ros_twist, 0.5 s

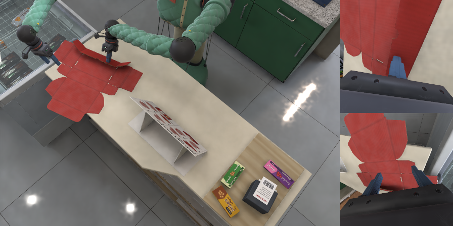R 855 -399 120, -5 40 -92, 10 -91 -40, 80. L 639 -192 41, 46 5 -89, -88 -9 -46, 0. Base. Camera 1377 580 1499, -39 -18 -90, -51 86 5

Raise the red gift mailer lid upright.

right_twist: {linear: {x: 0.192, y: -0.044, z: -0.076}, angular: {x: 1.13, y: 0.12, z: 0.00}}
right_gripper: {position: 0.080}
left_twist: {linear: {x: 0.001, y: 0.000, z: 0.000}, angular: {x: 0.00, y: 0.00, z: 0.00}}
left_gripper: {position: 0.000}
cmd_vel: {linear: {x: 0.000, y: 0.000}, angular: {z: 0.000}}
